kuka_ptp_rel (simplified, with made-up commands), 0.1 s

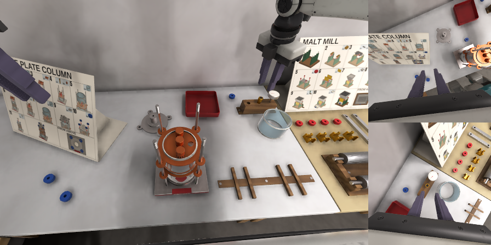R joints 111 34 -123 66 104 -81 94, 594 -343 169, 6 -17 -98, -93 -37 1, 34. L joints 135 61 -107 112 113 -97 36, 403 278 319, 14 -3 -99, -26 -97 0, 29. Torso joints 379. Base. Head -4 51. Camera 146 -6 522, 63 -4 -78, -7 -100 0

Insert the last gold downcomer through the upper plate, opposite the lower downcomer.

R: PTP_REL {A1 -2.74, A2 -1.16, A3 0.23, A4 -4.04, A5 0.15, A6 0.72, A7 -0.46}
L: PTP_REL {A1 -0.01, A2 -0.02, A3 0.00, A4 -0.05, A5 0.00, A6 -0.01, A7 -0.03}
